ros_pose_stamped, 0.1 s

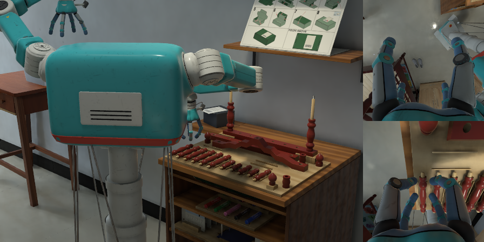R 445 -186 70, 2 -3 -100, -99 -17 -2, 38, tips 0 -26 123, 25 0 123, 0 26 123, -25 0 123. L 439 312 505, 0 0 -100, 0 -100 0, 126, tips 0 73 123, 73 0 123, 0 -73 123, -73 0 123. Base. Camera -1501 -368 746, 95 11 -30, 11 -99 -1
right_pose: {position: {x: 0.4451, y: -0.1858, z: 0.0704}, orientation: {x: 0.764, y: -0.644, z: 0.018, w: 0.003}}
right_gripper: {position: 0.0380}
right_thumb: {thumb_x: 0.0000, thumb_y: -0.0258, thumb_z: 0.1233}
right_index: {index_x: 0.0253, index_y: 0.0000, index_z: 0.1231}
right_middle: {middle_x: 0.0000, middle_y: 0.0256, middle_z: 0.1233}
right_ring: {ring_x: -0.0255, ring_y: 0.0000, ring_z: 0.1231}
left_pose: {position: {x: 0.4394, y: 0.3118, z: 0.5046}, orientation: {x: 1.000, y: 0.000, z: -0.001, w: 0.001}}
left_gripper: {position: 0.1261}
left_thumb: {thumb_x: 0.0000, thumb_y: 0.0727, thumb_z: 0.1231}
left_index: {index_x: 0.0728, index_y: 0.0000, index_z: 0.1231}
left_middle: {middle_x: 0.0000, middle_y: -0.0728, middle_z: 0.1231}
left_ring: {ring_x: -0.0728, ring_y: 0.0000, ring_z: 0.1231}
base: {forward: 0.0000, left: 0.0000, turn_left: 0.000}

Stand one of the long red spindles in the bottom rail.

right_pose: {position: {x: 0.4409, y: -0.1813, z: 0.0690}, orientation: {x: 0.765, y: -0.644, z: -0.002, w: 0.002}}
right_gripper: {position: 0.0381}
right_thumb: {thumb_x: 0.0000, thumb_y: -0.0260, thumb_z: 0.1234}
right_index: {index_x: 0.0256, index_y: 0.0000, index_z: 0.1232}
right_middle: {middle_x: 0.0000, middle_y: 0.0253, middle_z: 0.1234}
right_ring: {ring_x: -0.0258, ring_y: 0.0000, ring_z: 0.1232}
